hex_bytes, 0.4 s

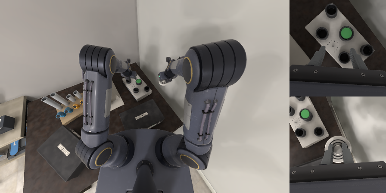R 143 560 486, -8 91 41, 98 0 20, 21. L -114 636 571, 9 91 41, 98 0 -22, 61. Base. Head 0 59. Camera 847, 0 86 52, 100 0 0

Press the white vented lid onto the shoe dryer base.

9FF537B1182E81175EFFF62664B44380080080072D800800800800800
